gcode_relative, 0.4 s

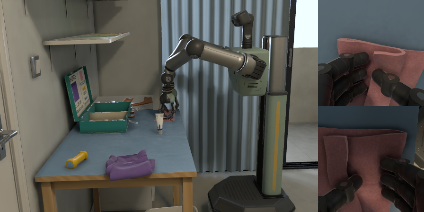R 519 -61 803, 0 0 -100, -100 -1 0, 23, tips 0 -20 144, 23 20 146, 0 20 146, -23 21 146. L 544 77 802, 2 0 -100, 100 0 2, 6, tips 0 10 143, 23 -12 145, 0 -13 146, -23 -12 146. Base. Camera 581 2034 1352, 1 -97 -24, -100 0 -3

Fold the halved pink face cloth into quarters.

T1 G91 G1 X4.7 Y0.7 Z0.0 A0.0 B0.0 C0.0 S40.7
T1 M100 (thumb) 0.0 -7.7 0.4
T1 M100 (index) 0.0 6.6 -0.2
T1 M100 (middle) 0.0 6.6 -0.4
T1 M100 (ring) 0.0 6.5 -0.2
T2 G91 G1 X3.2 Y0.1 Z0.8 A-0.2 B-0.3 C0.0 S27.6
T2 M100 (thumb) 0.0 9.3 0.9
T2 M100 (index) 0.0 -7.4 0.1
T2 M100 (middle) 0.0 -6.1 0.2
T2 M100 (ring) 0.0 -7.3 0.2
